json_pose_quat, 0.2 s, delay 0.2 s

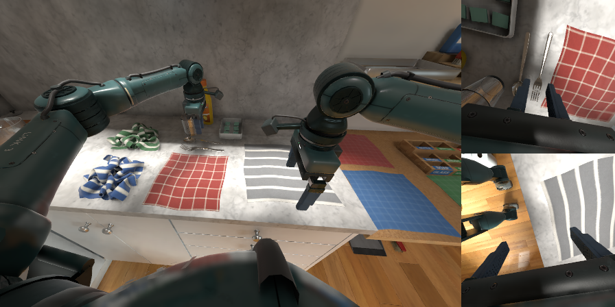R 360 -86 1074, 1 1 -100, 99 11 1, 110. L 602 247 1023, 4 1 -100, -99 -13 -4, 30. Base. Head 12 42. Camera 111 17 1362, 73 15 -67, 21 -98 0
{"right": {"position": [0.360, -0.086, 1.074], "rotation": [0.001, 0.666, 0.746, 0.005], "gripper": 0.110}, "left": {"position": [0.602, 0.247, 1.023], "rotation": [0.017, -0.750, 0.661, -0.012], "gripper": 0.030}, "base": [0.000, 0.000, 0.000], "head": [0.209, 0.733]}

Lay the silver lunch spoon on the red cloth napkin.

{"left": {"position": [0.636, 0.254, 0.983], "rotation": [0.019, -0.750, 0.661, -0.014]}, "head": [0.211, 0.733]}
